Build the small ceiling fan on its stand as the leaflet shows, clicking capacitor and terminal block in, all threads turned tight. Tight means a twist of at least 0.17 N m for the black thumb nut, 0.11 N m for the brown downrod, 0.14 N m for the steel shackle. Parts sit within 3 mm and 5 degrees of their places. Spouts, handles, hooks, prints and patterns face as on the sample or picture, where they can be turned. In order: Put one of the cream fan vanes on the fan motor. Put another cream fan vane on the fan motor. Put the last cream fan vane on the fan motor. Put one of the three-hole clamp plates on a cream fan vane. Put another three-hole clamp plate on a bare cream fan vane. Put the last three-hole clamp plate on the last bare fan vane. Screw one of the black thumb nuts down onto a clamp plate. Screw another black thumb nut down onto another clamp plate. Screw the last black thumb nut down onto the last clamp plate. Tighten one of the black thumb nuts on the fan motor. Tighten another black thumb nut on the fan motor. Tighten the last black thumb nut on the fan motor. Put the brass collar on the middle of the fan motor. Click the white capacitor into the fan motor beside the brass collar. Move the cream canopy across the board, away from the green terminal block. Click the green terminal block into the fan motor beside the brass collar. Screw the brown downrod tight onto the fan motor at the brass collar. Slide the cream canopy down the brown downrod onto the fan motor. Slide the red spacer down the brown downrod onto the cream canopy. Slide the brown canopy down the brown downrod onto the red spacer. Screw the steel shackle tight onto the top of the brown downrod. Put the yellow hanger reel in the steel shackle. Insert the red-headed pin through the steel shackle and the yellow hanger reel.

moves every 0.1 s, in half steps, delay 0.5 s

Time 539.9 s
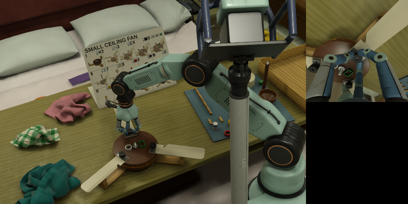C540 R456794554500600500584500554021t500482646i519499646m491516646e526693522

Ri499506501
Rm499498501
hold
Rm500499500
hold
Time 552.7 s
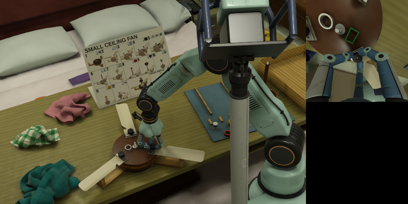C540 R481794531500600501596500528024t500480645i521500645m489516645e541673512

R500480500i500502500
R496462499500496500500
R485462494500472500500
R473472491498446499500
R461484489498432499500
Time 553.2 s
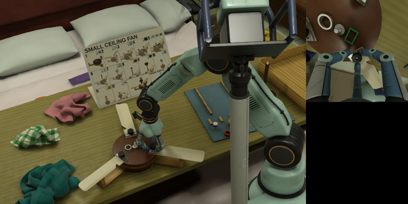C540 R481794531500600501596500528037t500474646i523512646m477514646e541673512

R451494487500426500500
R448498485500426500500
R445498482500426500500
R447498483498428499500
R448498484497426501500
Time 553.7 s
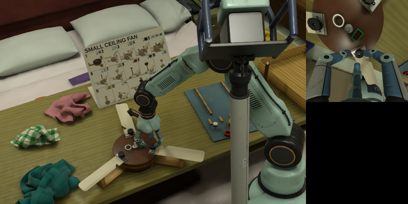C540 R477787530500600500585500553037t500474646i523514646m477514646e542672510

R450498486499426502500
R454500486499426502500
R460506486500426500500
R465512490500428500500
R474522494499436502500
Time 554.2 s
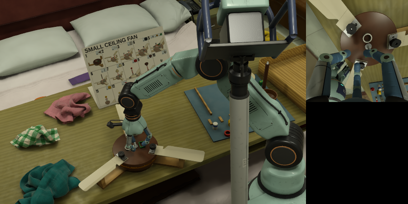C540 R463786526500600500532500595037t500474646i523514646m477514646e533679509

R483530495499450502500
R491532496500472500500
R496528499
R500516500
R502506501
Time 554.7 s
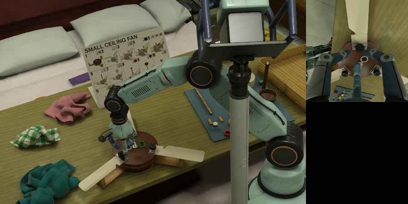C540 R452787522500600500464500593037t500474646i523514646m477514646e526685508

hold
hold
R500500500500502500500t500505500i497498500m504497500
R500500500500504500500
R500500500500504500500t500505500
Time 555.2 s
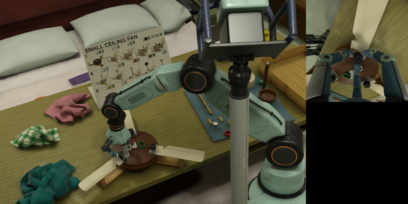C540 R450794522500600500448500586037t500474646i523514646m477514646e523688508

R500500500500504500500t500505500i497498500m504497500
R500500500500504500500t500505500i497498500m504498500
R500500500500510500500t500505500m504498500
R500500500500534500500t500505500i501500500m501500500
R500500500500562500500t500502500
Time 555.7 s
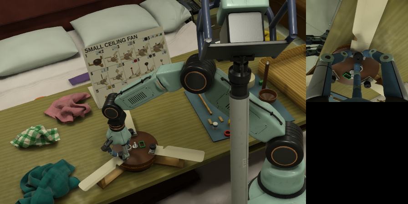C540 R450794522500600500450500587030t500478646i521512646m480512646e523688508

R500500500500574500500t500509495i487494494m512492493
R498500499502576501500t500518490i475487486m524486485
R497500501502576501500t500525484i466483477m530482477
R497500501500576500500m528481478
R497500501500576500500i464490478m526479479
